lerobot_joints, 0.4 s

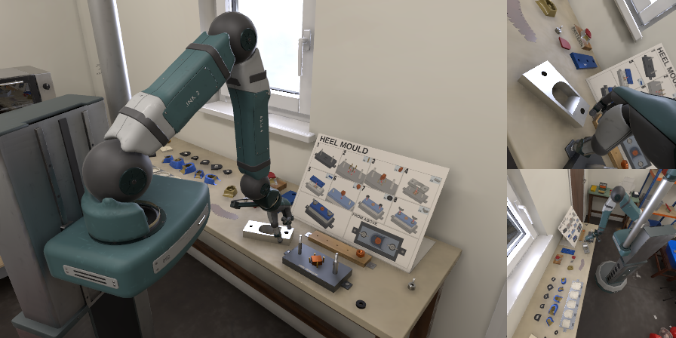R joints -64 48 129 -37 -23, 255 410 56, 24 -3 -97, 13 99 1, 35, tips 15 12 125, 15 81 126, 6 44 74. Torso joints 730. Base. Camera 479 -449 682, -31 85 -43, 94 34 -2
{"j1.pos": -64.5, "j2.pos": 48.0, "j3.pos": 129.0, "j4.pos": -36.5, "j5.pos": -22.6, "grip.pos": 36, "thumb_x.pos": 15.2, "thumb_y.pos": 12.3, "thumb_z.pos": 124.6, "index_x.pos": 15.3, "index_y.pos": 80.9, "index_z.pos": 125.7, "middle_x.pos": 6.2, "middle_y.pos": 43.7, "middle_z.pos": 74.0, "t1.pos": 730.4, "forward.pos": 0.0, "left.pos": 0.0, "turn_left.pos": 0.0}

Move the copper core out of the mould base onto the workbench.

{"j1.pos": -53.0, "j2.pos": 47.1, "j3.pos": 128.9, "j4.pos": -34.9, "j5.pos": -20.5, "grip.pos": 30, "thumb_x.pos": 15.2, "thumb_y.pos": 16.3, "thumb_z.pos": 124.6, "index_x.pos": 15.3, "index_y.pos": 77.1, "index_z.pos": 125.7, "middle_x.pos": 6.2, "middle_y.pos": 43.7, "middle_z.pos": 75.1, "t1.pos": 730.3, "forward.pos": 0.0, "left.pos": 0.0, "turn_left.pos": 0.0}
